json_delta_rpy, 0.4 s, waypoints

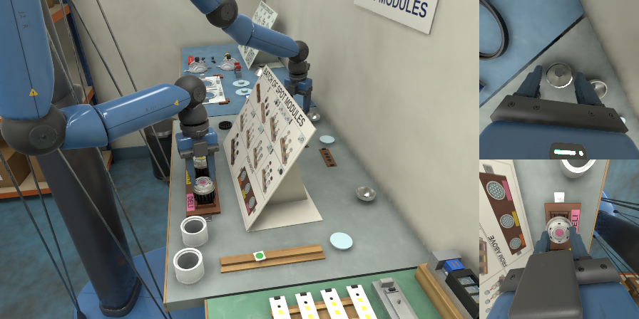R 261 -52 85, 5 -12 -99, -91 -41 0, 40. L 527 490 28, 6 10 -99, 82 -57 0, 64. Base. Camera 449 -739 605, -11 82 -56, 99 10 -4

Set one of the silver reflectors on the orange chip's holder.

{"right": {"position": {"x": 0.1, "y": 0.1, "z": -0.3}, "rotation": {"roll": 0.0, "pitch": -0.1, "yaw": 0.0}}, "left": {"position": {"x": 0.0, "y": 0.3, "z": -0.7}, "grip": 0.47}}
